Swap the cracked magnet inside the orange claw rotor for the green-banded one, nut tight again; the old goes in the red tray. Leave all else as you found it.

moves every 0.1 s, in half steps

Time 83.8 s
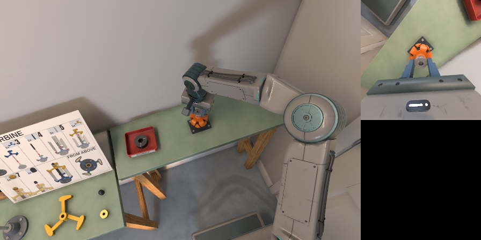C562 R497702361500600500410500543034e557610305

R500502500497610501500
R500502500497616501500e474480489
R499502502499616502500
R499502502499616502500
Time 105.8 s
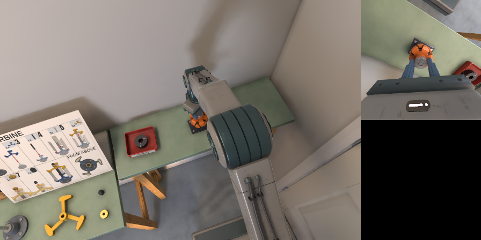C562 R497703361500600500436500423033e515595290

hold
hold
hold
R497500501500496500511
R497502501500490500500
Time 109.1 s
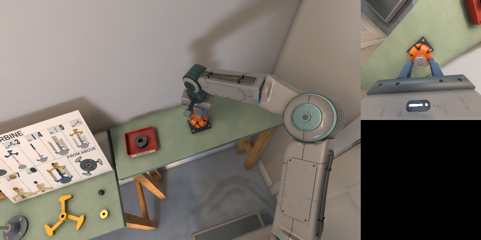C562 R497704361500600500404500526044e558613306

R498500499501488498460
R498500499500494500461
R498500499500498500500
hold
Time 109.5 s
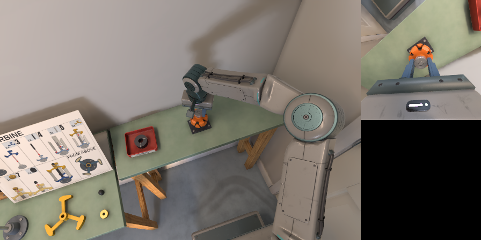C562 R497704361500600500402500520033e558613307

hold
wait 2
R498500499500536500500e497496498
R498500499500572500500
R498500499499598502500
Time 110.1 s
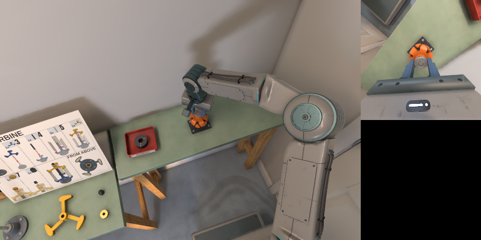C562 R497704361500600500406500535033e557612306

R498500499499608502500
R497500501499614502500
R497500501499616502500
R497500501499616502500e472480488
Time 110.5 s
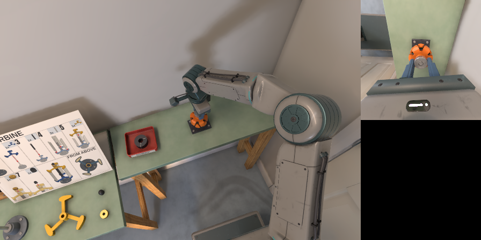C562 R497704361500600500466500594033e551606303

R497500501499616502500
R497500501499614502500
R497500501499614502500
R497500501498616503500
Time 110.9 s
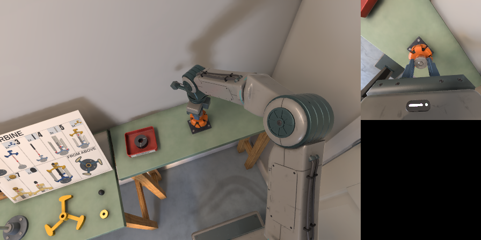C562 R497704361501600501545499589033e544602301

R497500501498616503500
R497500501499614502500e471488490
R497500501499614502500
R497500501499616502500
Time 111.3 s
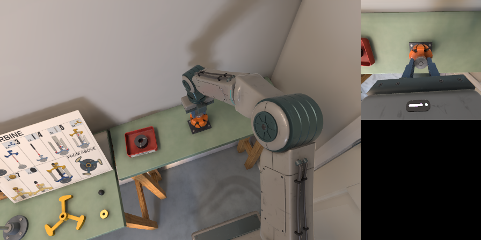C562 R497703361501600500596499528033e537599298

R497500501498616503500
R497500501499616502500
R497500501499614502500
R497500501499614502500e473494491
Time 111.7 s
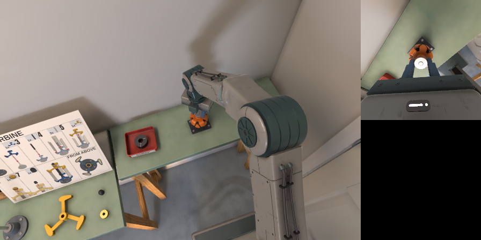C562 R497703361501600500586499449033e529597295

R497500501499612502500
R497500501499598502500
R497500501499578502500
R497500501500556500500
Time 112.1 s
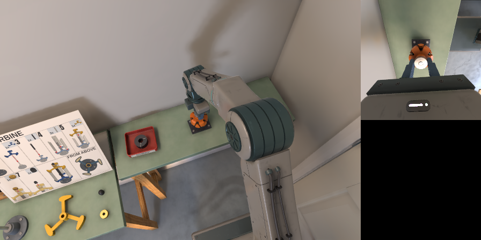C562 R497703361500600500534500406033e524596294

R497500501500540500500
R497500501500532500500
R497500501500530500500
R497500501500530500500
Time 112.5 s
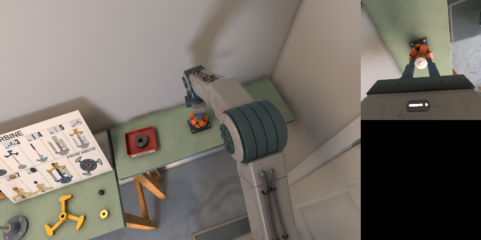C562 R497703361500600500511500401033e521596293

R497500501500530500500
R497500501500530500500
R497500501500530500500
R497500501500532500500
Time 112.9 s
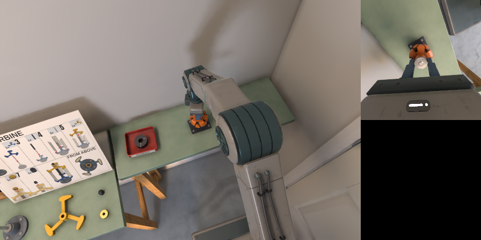C562 R497703362500600500487500401033e519596292

R497500501500530500500
R497500501499524502500
R497500501499516502500
R500500500500494500500
